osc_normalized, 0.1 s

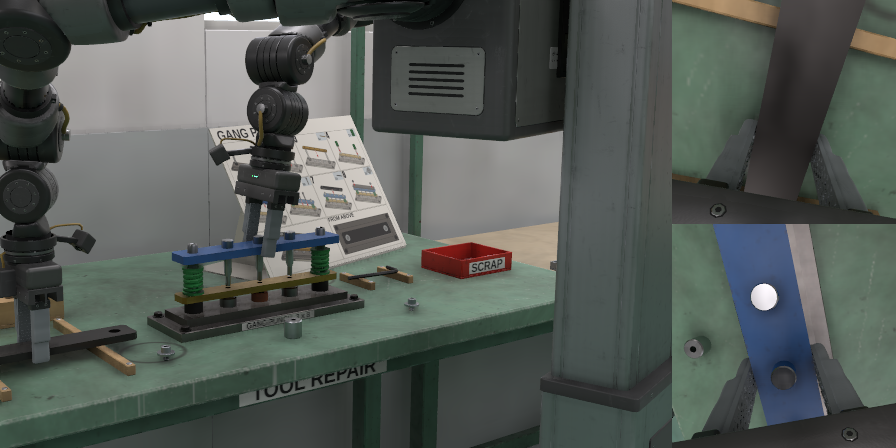R 460 -11 971, 5 17 -98, 95 -31 0, 46. L 555 341 881, 0 1 -100, -95 31 0, 46. Base. Camera -500 1135 1293, 57 -80 -19, -81 -58 1

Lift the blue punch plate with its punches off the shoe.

[0.000, 0.000, 0.065, 0.000, 0.000, 0.000, 0.35, 0.000, 0.000, 0.000, 0.000, 0.000, 0.000, -0.16, 0.000, 0.000, 0.000]
